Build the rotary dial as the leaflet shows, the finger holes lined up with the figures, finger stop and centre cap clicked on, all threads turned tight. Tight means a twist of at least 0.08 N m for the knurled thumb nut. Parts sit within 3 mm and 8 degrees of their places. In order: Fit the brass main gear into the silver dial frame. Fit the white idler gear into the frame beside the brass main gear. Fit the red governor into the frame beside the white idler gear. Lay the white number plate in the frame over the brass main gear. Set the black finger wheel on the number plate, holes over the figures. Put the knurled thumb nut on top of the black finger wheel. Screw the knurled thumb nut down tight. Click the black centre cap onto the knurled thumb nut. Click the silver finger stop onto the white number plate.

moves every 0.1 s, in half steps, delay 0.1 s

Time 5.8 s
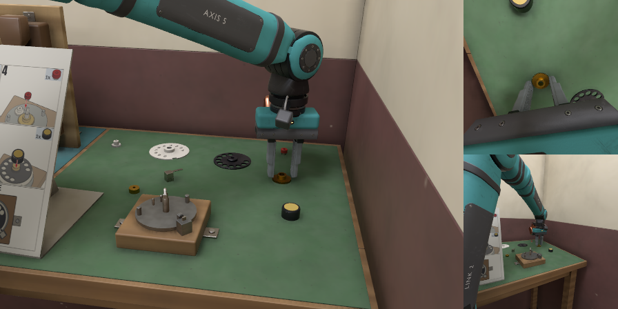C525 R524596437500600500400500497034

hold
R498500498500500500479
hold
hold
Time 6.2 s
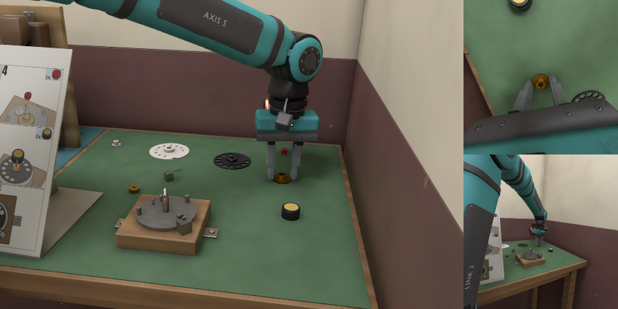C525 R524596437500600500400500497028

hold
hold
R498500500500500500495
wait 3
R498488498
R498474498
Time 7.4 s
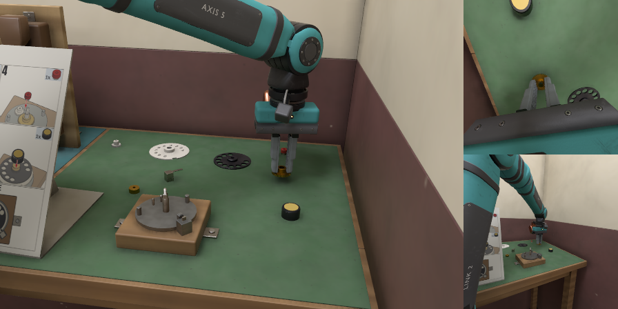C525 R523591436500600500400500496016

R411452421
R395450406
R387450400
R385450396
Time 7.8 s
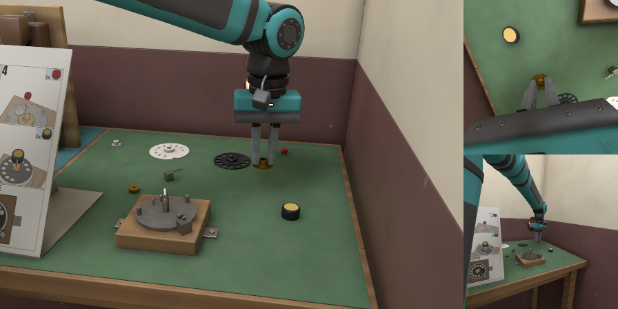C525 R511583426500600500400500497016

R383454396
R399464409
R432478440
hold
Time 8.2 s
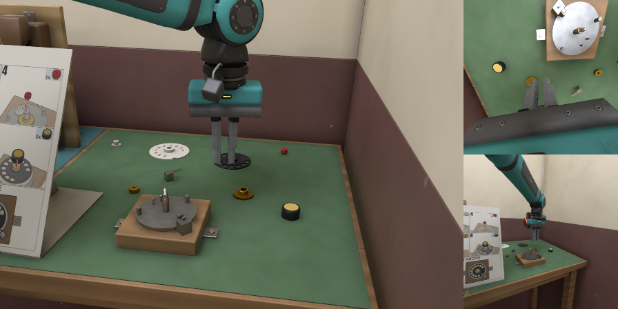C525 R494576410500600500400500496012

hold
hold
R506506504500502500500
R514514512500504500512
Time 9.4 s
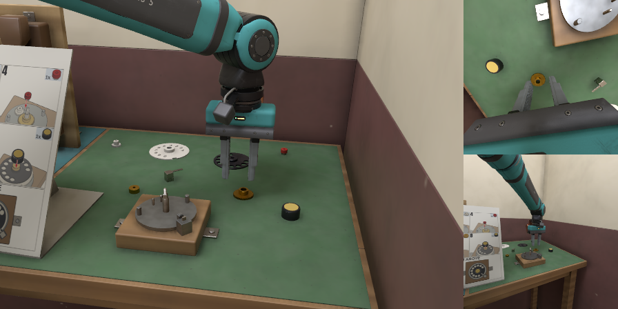C525 R503588419499600499401499512034

R509518507
hold
R500502498500500500500
hold
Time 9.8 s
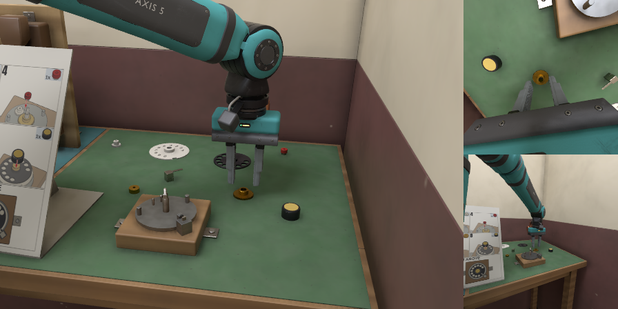C525 R505591421500600500401500514034

hold
R498500498
R498504498
R498508498
R498516500
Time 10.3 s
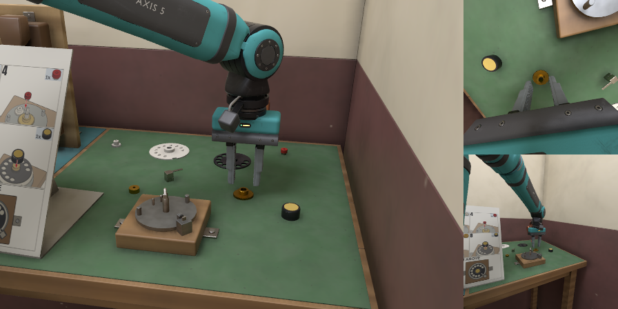C525 R505592421500600500401500514034

R498524500
R498526498
R498524498
R497516496
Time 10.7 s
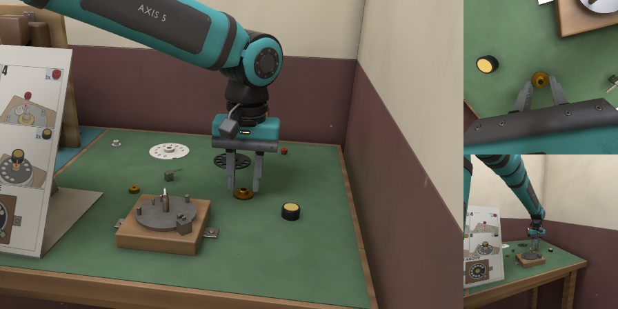C525 R505595421500600500401500514034

R500510498502500500500
R500504498
hold
hold
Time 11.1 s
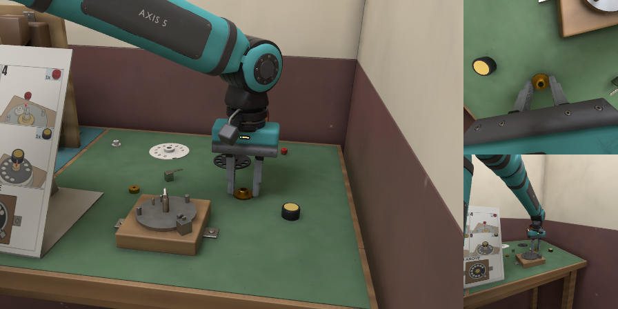C525 R505597421500600500401500514034

R498498498500500500479
hold
hold
hold
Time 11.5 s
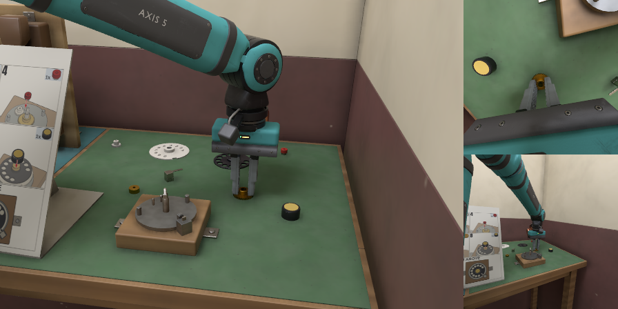C525 R505596421500600500401500514017

hold
R500500498500500498495
hold
hold
R498500498
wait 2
R498486498
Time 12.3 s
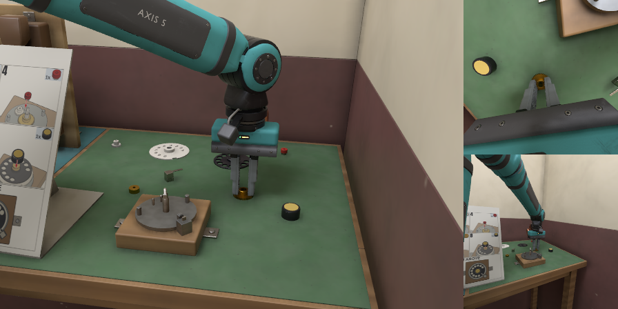C525 R505597421500600500401500514017

R497472496
R493454491
R481442482
R460428463
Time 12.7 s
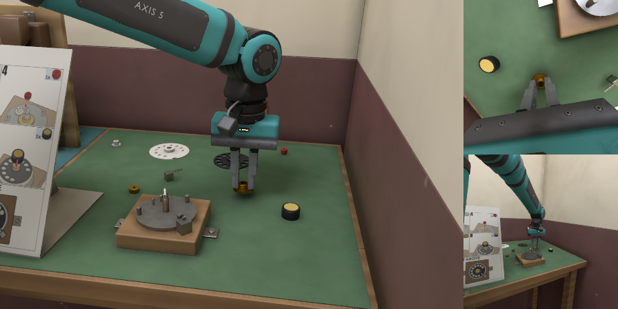C525 R504592420500600500401500514017

R437420442
R419416425
R407422414
R400444407
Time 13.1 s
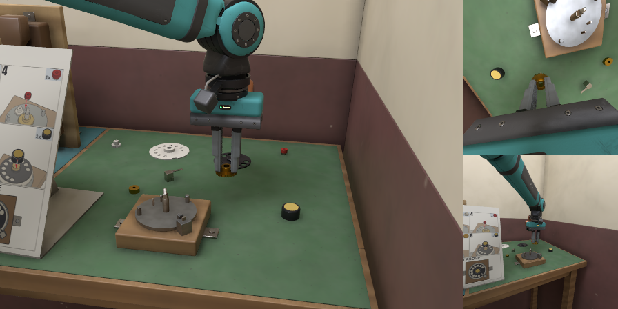C525 R495580412501600500401501514017

R398468405
R405492414
R421504428
R444512449
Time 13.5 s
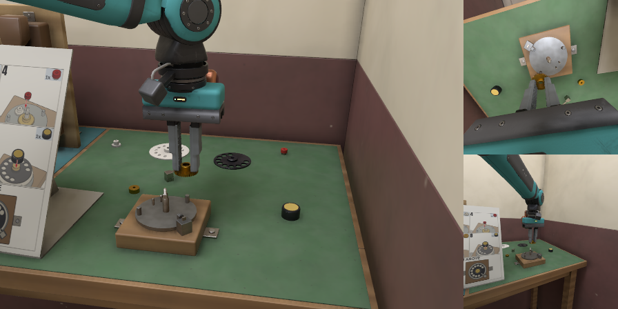C525 R480574398501600500401501514017

R465516469
R484514484
R493510493
hold
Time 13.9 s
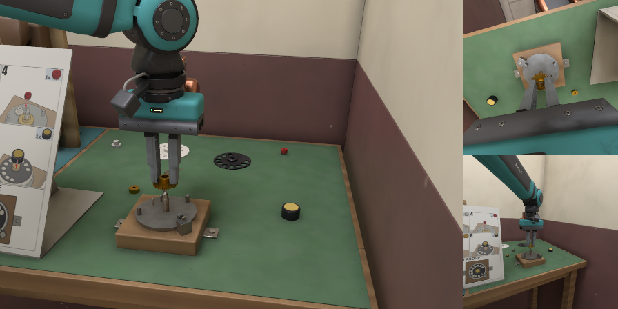C525 R474576393500600500401500514017

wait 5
R500502500
hold
hold
R500508500
R500514500
R500524500500500502500
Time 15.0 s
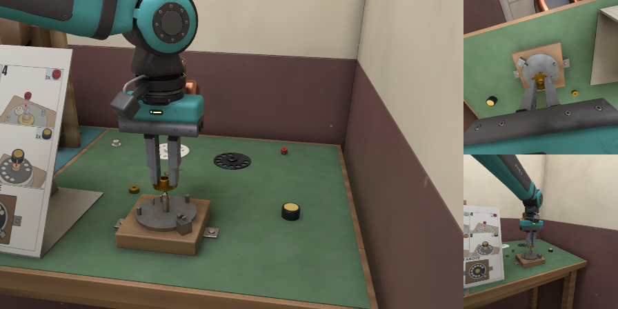C525 R474577393500600500401500514017

R500528498
R500528498
R500524498
R500518498
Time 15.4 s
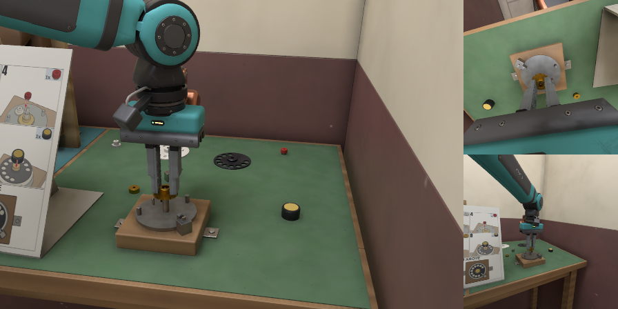C525 R474581393500600500401500514017

R500514498
hold
R500506500
hold
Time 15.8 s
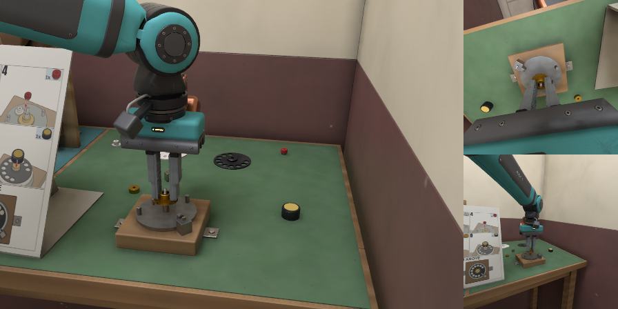C525 R474583393500600500401500514017

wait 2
R500512498
R500522498
R500528498
R500528500
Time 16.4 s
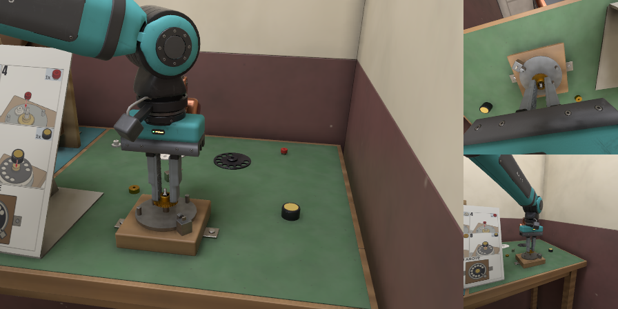C525 R474585393499600500401499514017

R500520500
hold
hold
hold
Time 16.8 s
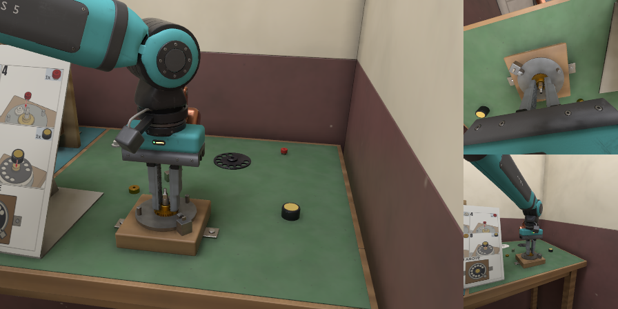C525 R474588393499600500401499514016

R500502498500500500510
R500502498500500500507
hold
hold
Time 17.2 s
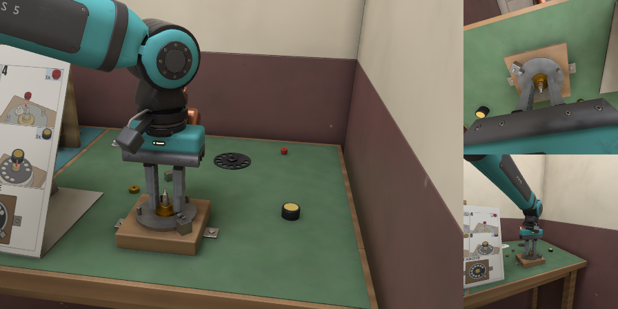C525 R474588393499600500401499514026

hold
hold
R498488498
R498472500
R500452500
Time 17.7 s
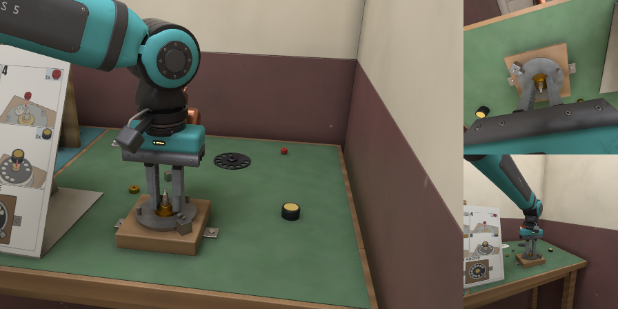C525 R474587393499600500401499514023

R498438502
R490440518500494500500
R479450539500488500500
R464470576500476500500
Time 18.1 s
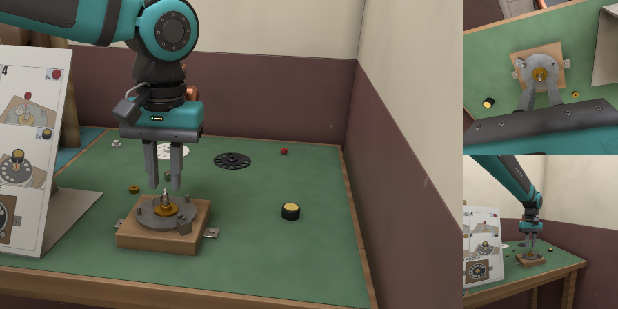C525 R473578394500600500401500513023

R450486607500468500500
R439502632500460500500
R431514645500456500503
R427522653502454500500
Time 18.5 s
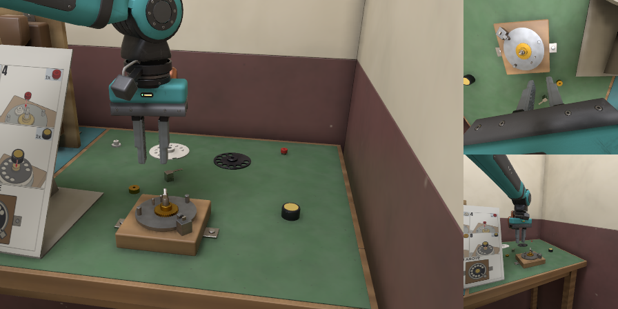C525 R466576411500600499400500495023

R426528655502454500500
R425532655502454500500
R425532654502454502500
R425532654502454501500
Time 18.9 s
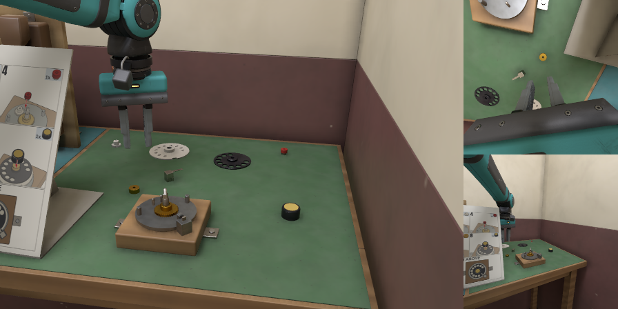C525 R454580435501600499404500470026

R427534652501454503500
R427532645502454501500
R429530635502456501500
R437528614503462502500
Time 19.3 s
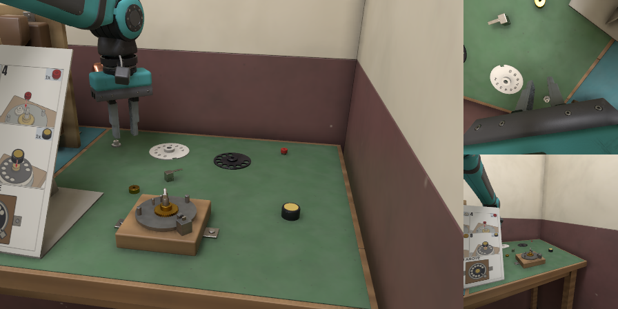C525 R443585459501600499415500448026

R448530590502470501500
R463530560502480501500
R477528535502488501500
R490520515502494501500
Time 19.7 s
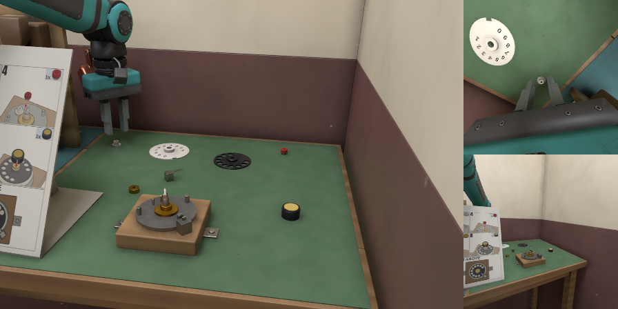C525 R435589473500600499424500435026

hold
hold
hold
hold
R497506500
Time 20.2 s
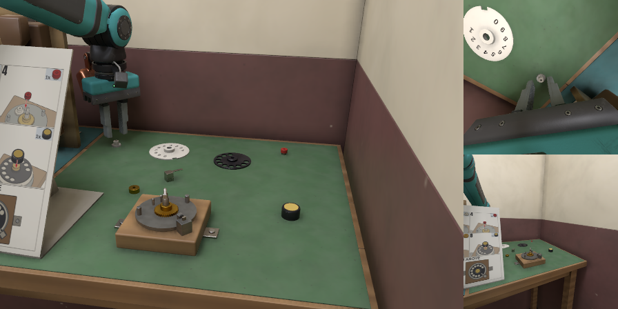C525 R434591474500600500426500433026

R496512502
R496522502
R497530500
R499528499
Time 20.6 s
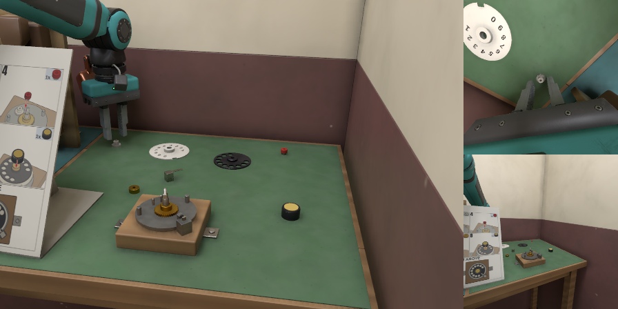C525 R434593475500600500426500433026

R500522497
R501512499
hold
R500502500
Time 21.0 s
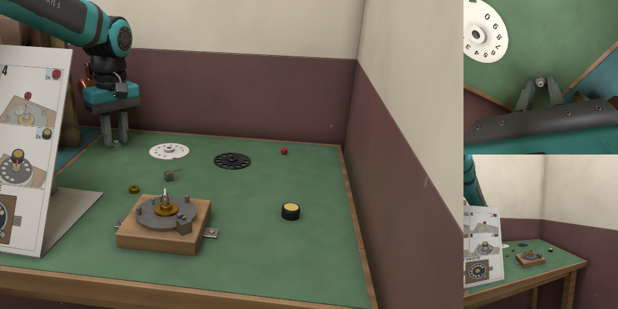C525 R434596475500600500426500433026

R499500499500500500482
hold
hold
hold
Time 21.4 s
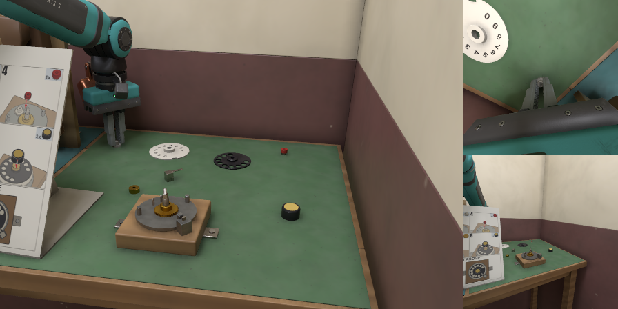C525 R434596475500600500426500433011

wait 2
R499486499
R500472497
R505456488501504499500
R511450475501512499500
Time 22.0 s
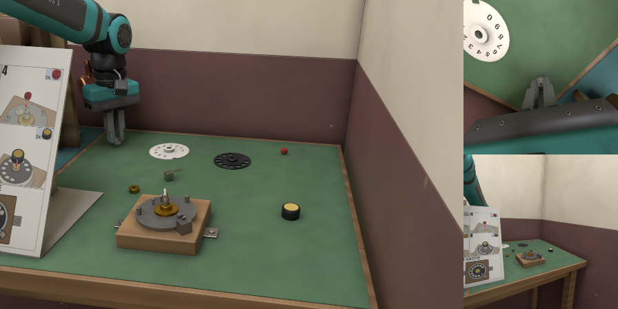C525 R434594475500600500426500433011

R527454446500528500500
R541462416500544500500
R555466383500558500500
R567466363500570500500
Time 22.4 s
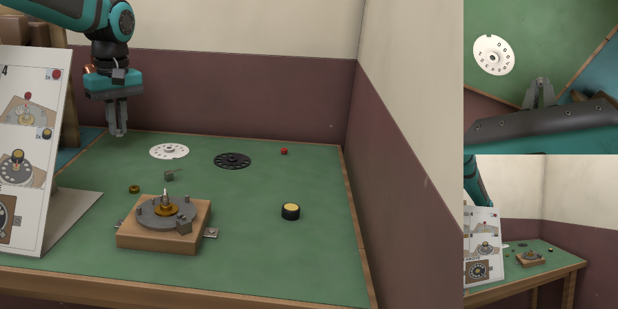C525 R438587466500600500416500446011

R571466351500576500500
R573466347498578499500
R572466345498580499500
R571466344498580500500
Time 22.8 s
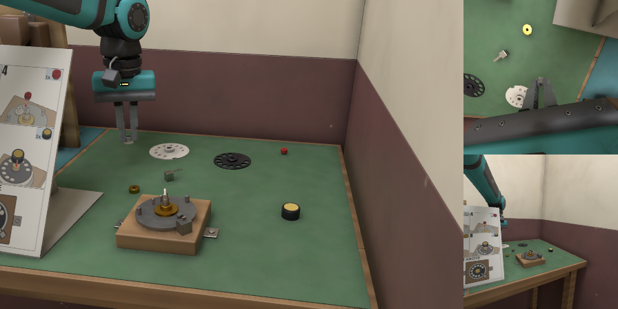C525 R450581443499600501401500483011

R568468342498582500500
R564468342498582498500
R557474349498580498500
R549482359498574499500
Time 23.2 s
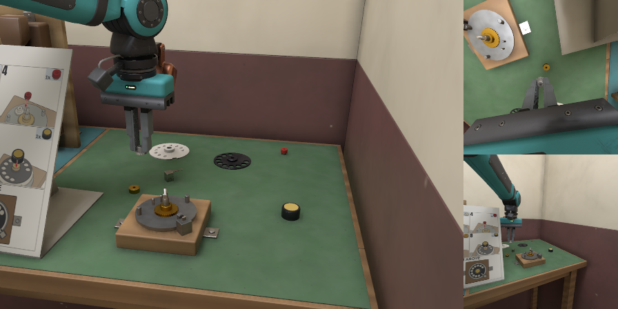C525 R460576419499600501404499528011

R541496382499562498500
R533510402499550498500
R523532433499534498500
R514548459
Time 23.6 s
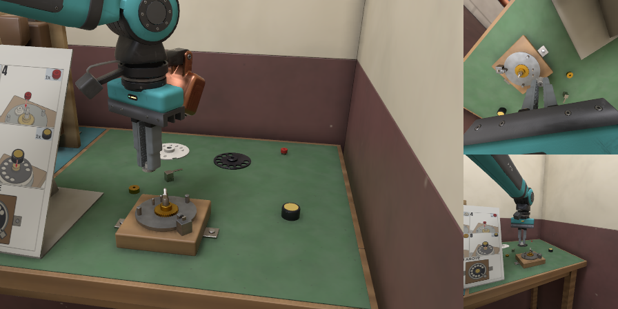C525 R467575400500600501419499558011

R507550482
R501544492
R500528497
hold
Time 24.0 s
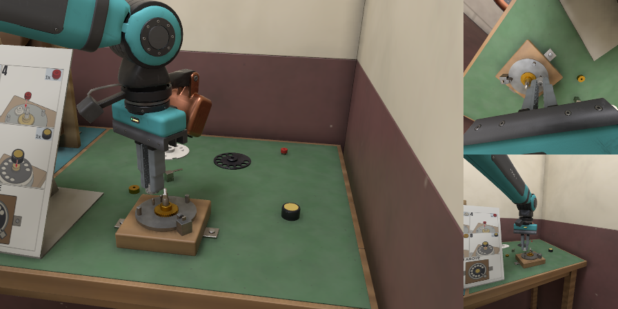C525 R468582397500600501422500563011

hold
R500502500500502500500
hold
hold
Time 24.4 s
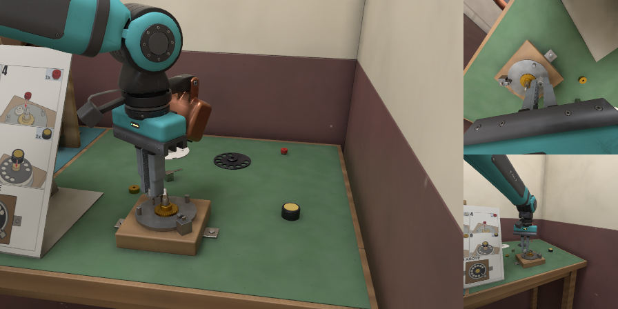C525 R468584397500600500422500563011

R499500498500500500500
R499504498
R499508498
R500514500
R502518499
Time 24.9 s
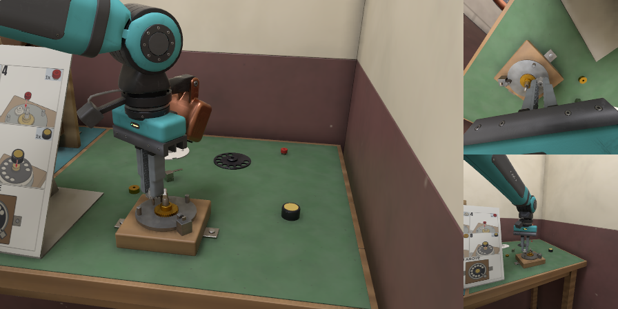C525 R468584397500600500422500563011

R502520499
R499520498
R499516498
R499512498
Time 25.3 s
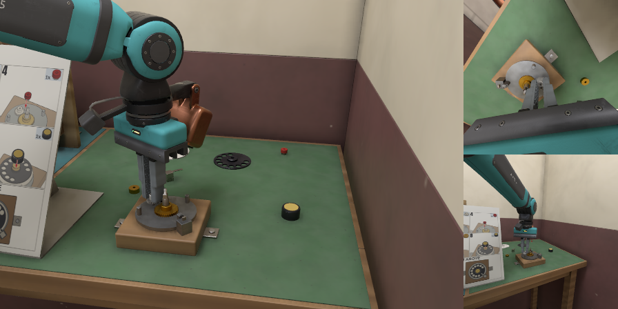C525 R468587397500600500422500563011

hold
hold
hold
R499502498500500500505
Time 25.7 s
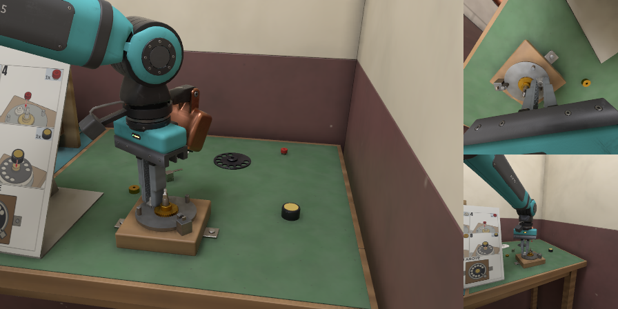C525 R468588397500600500422500563011

hold
hold
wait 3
R500488500
R500474500
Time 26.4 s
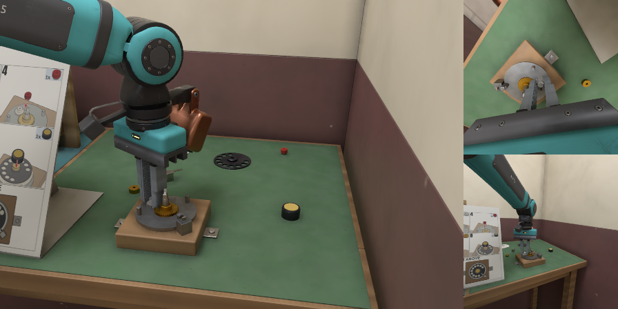C525 R468588397500600500422500563016

R500454500
R500442500500498500500
R510440510500492500500
R522448524500482500500
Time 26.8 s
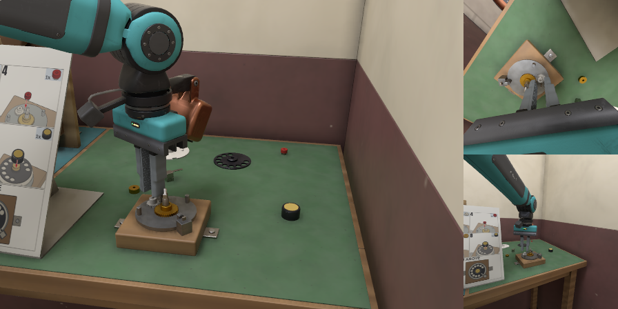C525 R468582397500600500422500563016

R543466550500464500500
R561484574500448500504
R580498598500432500500
R593508613500422500508
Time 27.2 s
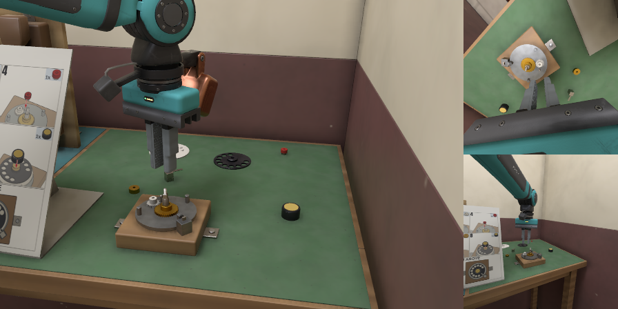C525 R473575403500600500413500550017

R600514621500414500500
R604520623500412500504
R605526624502410500500
R604528624502410500500
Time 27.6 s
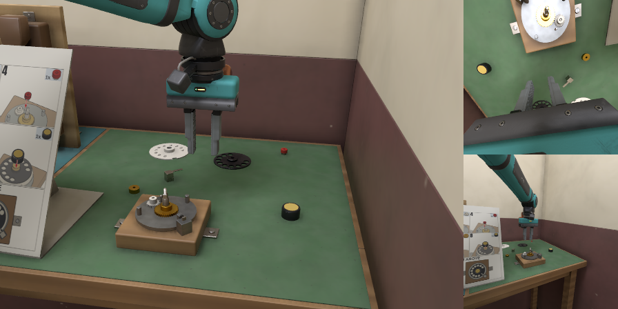C525 R489577422500600500400500508029

R602530625502410500500
R603530623502410500500
R601532621500412500500
R599532616501414498500
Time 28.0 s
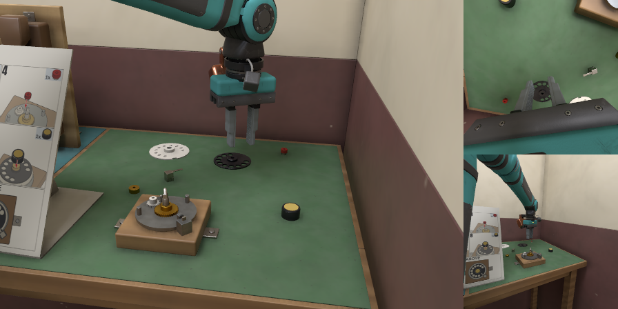C525 R505581442500600500409500459029

R589528607501422498500
R579524594501430498500
R565524577501444499500
R551526559500456500500
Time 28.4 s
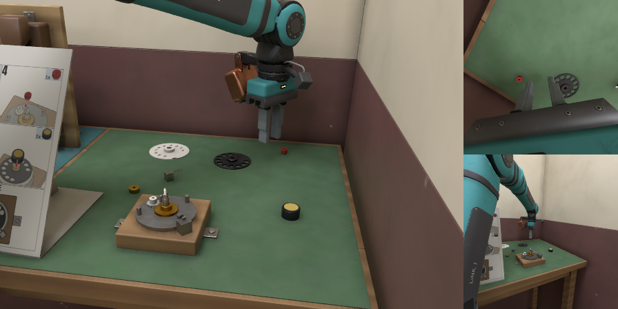C525 R520586460500600500435500424029

R534526540500470500500
R518524521
R508516509502492499500
hold
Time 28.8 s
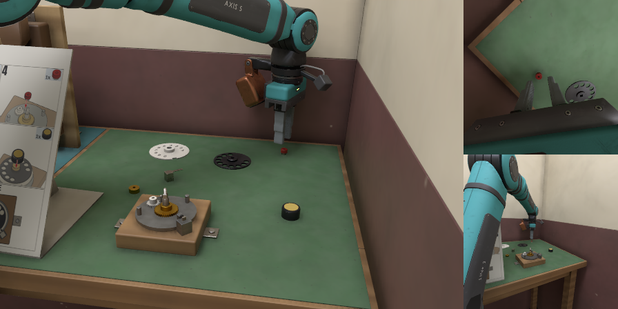C525 R527590468500600499452499412029

hold
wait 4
R496498497
hold
hold
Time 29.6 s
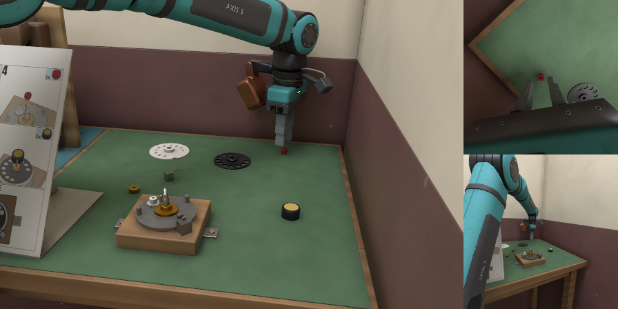C525 R528591468500600500453500412029

R497504499
R498512496
R498522496
R498528496
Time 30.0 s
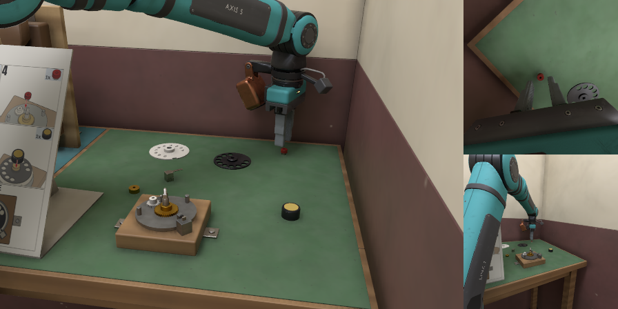C525 R527591468500600500453500412029

R497526499
R497520499
hold
R499504498
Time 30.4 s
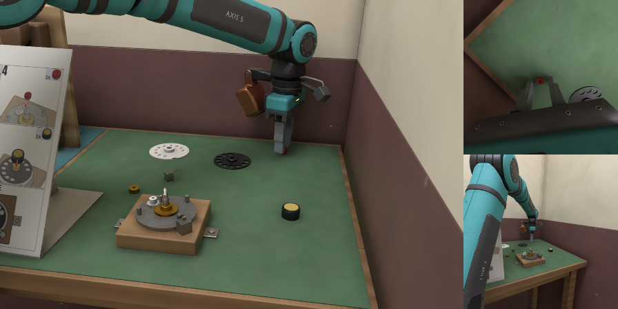C525 R527596468500600500453500412029

hold
R499500498500500500481
hold
hold
